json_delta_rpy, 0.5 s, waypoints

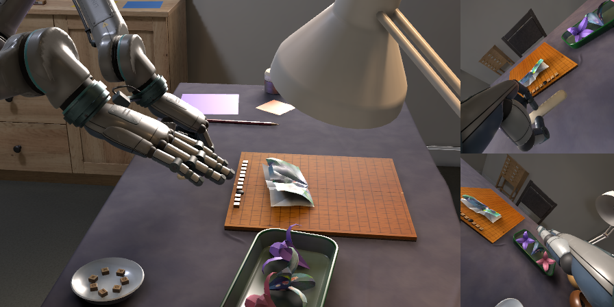R 596 -2 877, 12 4 -99, 95 29 13, 27, tips 56 104 74, 27 140 92, 5 151 96, -18 142 92, -40 120 81. L 513 250 789, -1 1 -100, -93 -37 0, 0, tips 18 -30 104, 20 -58 103, 7 -32 73, -8 -29 67, -17 -31 59. Camera 964 -618 1255, -35 84 -42, 92 39 0

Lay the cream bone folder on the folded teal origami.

{"right": {"position": {"x": 0.5, "y": 0.0, "z": -0.5}, "grip": 0.28, "middle": {"middle_x": 0.0, "middle_y": -0.1, "middle_z": -0.3}, "ring": {"ring_x": 0.0, "ring_y": -0.5, "ring_z": -0.4}}, "left": {"position": {"x": 141.5, "y": 30.2, "z": 10.7}, "rotation": {"roll": 0.0, "pitch": -0.2, "yaw": 4.4}, "thumb": {"thumb_x": 0.0, "thumb_y": -1.6, "thumb_z": -1.5}, "index": {"index_x": 0.6, "index_y": 4.4, "index_z": -2.3}, "middle": {"middle_x": -0.1, "middle_y": 0.0, "middle_z": -0.1}, "ring": {"ring_x": -0.1, "ring_y": 0.0, "ring_z": -1.6}, "little": {"little_x": 0.4, "little_y": -0.1, "little_z": 0.8}}}
